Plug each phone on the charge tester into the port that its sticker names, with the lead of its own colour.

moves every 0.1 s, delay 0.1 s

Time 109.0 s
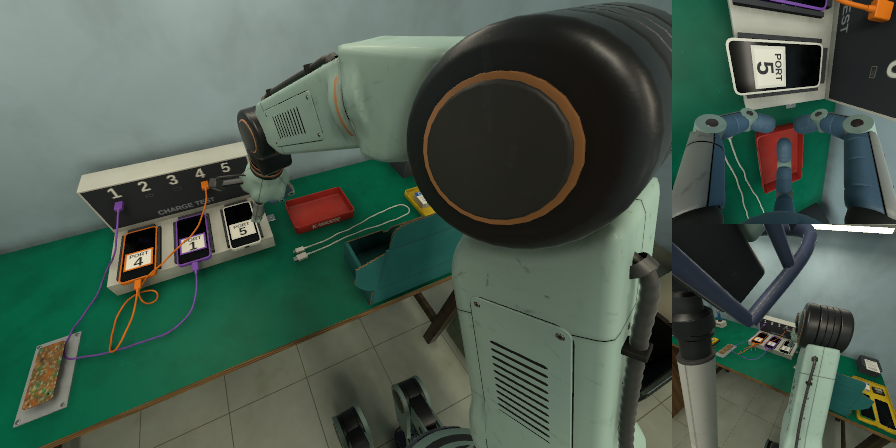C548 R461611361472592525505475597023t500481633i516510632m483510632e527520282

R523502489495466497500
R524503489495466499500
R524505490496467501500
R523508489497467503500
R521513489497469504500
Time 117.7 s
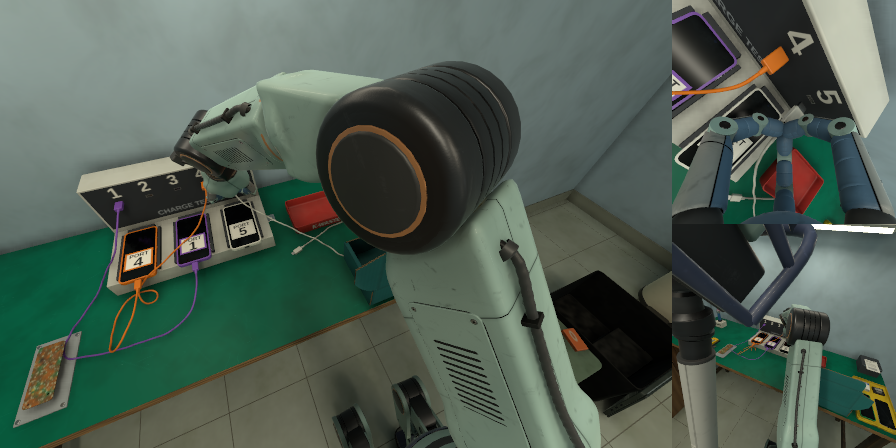C548 R438609376479581555571474566000t500491633i505503631m492505633e512529287

R499500504500501500500
hold
hold
hold
R499500501
R499500502500501500500
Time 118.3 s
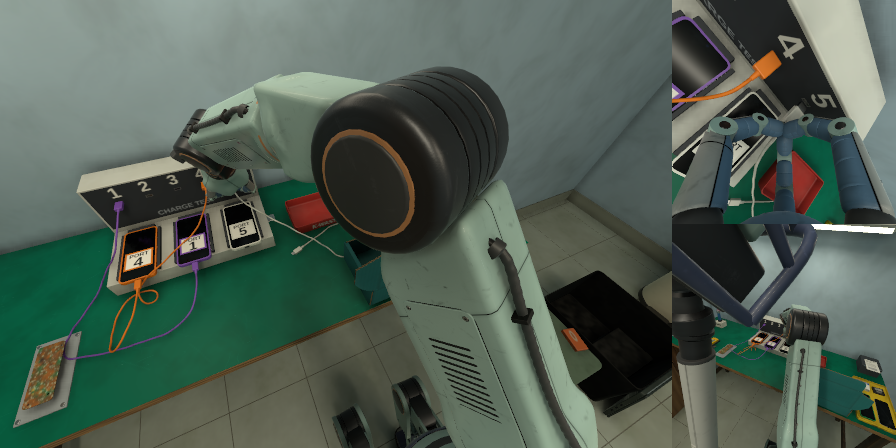C548 R437609377479581555571474565000t500491633i505503631m492505633e511529288

R499500503
R498500503
R499500503503499501500
R499500503506498502500
R499500503507497503500
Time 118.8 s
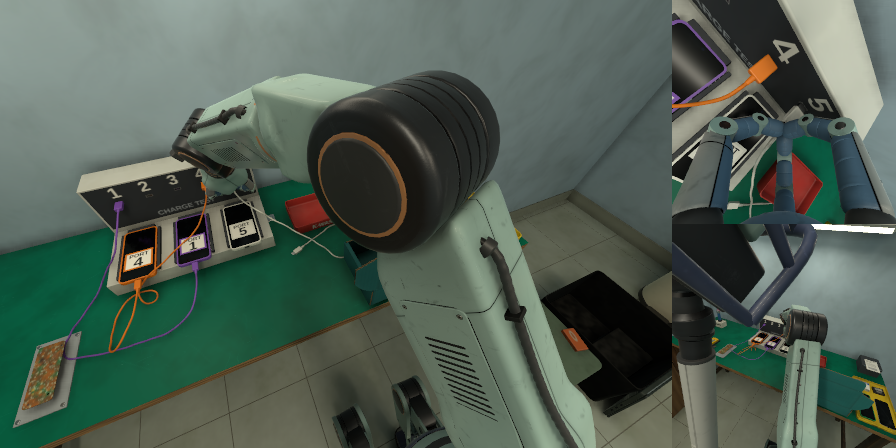C548 R437609379478579558572473564000t500491633i505503631m492505633e511529288

R498500504507496504500i494496496m509494494
R499500505507496504500t500507495i493496495m510494493
R499500505506497503500t500508495i492495494m511494492
R499501505504498502500m511494492
R498501506
